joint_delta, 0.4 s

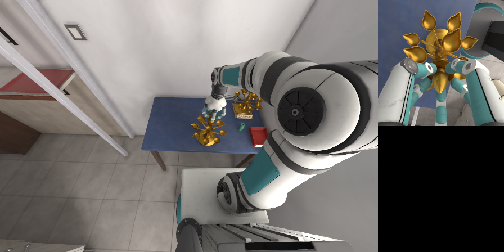R joints -6 2 123 0 55 -128, 460 45 277, -1 0 -100, -70 71 0, 35, tips 0 -25 146, 24 -8 146, 15 21 146, -15 21 146, -24 -8 147. Torso joints 692. Base. Camera 12 186 846, 55 -1 -83, -1 -100 0

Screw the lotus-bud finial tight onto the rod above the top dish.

R499497503498496131499t500500500i501500500m500500500r500500500l500500500 B500500500
